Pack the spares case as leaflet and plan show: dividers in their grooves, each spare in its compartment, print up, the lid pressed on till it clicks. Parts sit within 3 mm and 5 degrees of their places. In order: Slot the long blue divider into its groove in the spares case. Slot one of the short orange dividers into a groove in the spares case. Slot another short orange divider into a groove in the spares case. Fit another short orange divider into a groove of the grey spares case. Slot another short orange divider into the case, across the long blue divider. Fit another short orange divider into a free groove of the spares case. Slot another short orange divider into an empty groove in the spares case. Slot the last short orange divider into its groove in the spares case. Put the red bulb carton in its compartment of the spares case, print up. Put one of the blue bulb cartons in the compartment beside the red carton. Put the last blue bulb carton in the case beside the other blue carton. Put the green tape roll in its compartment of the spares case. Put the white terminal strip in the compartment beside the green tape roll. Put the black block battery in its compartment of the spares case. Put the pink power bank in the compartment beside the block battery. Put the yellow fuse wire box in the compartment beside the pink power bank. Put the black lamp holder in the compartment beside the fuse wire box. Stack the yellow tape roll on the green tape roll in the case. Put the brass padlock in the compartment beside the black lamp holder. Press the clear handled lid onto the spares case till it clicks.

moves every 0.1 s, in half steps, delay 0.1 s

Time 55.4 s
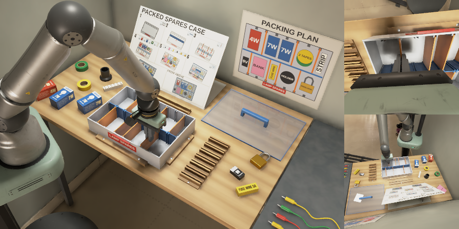C544 R484743465500600500417500556002e445609432

hold
hold
R500502500500502500512
hold
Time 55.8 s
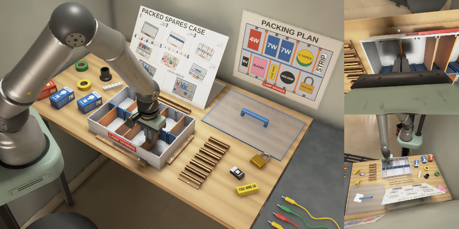C544 R484744465500600500417500556002e446610433

hold
hold
R500492500
R501480501
